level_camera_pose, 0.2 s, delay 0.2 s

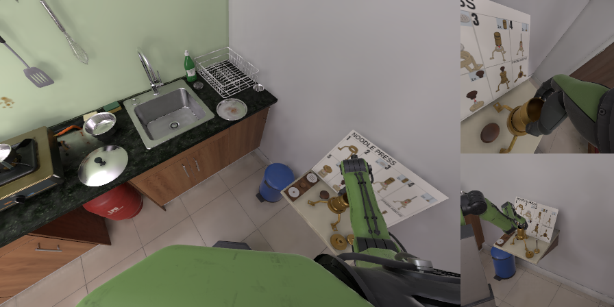R 511 731 230, -5 100 3, 79 6 -60, 51, tips 15 12 125, 24 77 125, 7 78 125, -10 43 56. Base. Camera 918, 0 84 54, 100 0 0
R628683308495600503579506440051t500500500i500500500m500500500r500500500 B500500500

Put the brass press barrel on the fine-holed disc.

R627683308501600498531498405036t502523496i499492499m500491498r500499500
